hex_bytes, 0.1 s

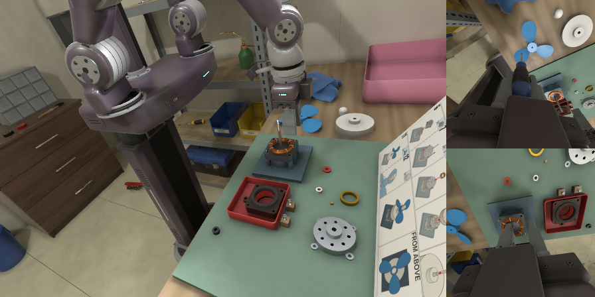R 93 328 501, 0 100 1, -46 1 -89, 30. L 144 240 808, 0 100 0, 41 0 -91, 29. Base. Camera 497, -14 57 81, 97 24 0

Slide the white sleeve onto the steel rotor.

88986A8D2800800800AF9800800800800800800FEC800800800
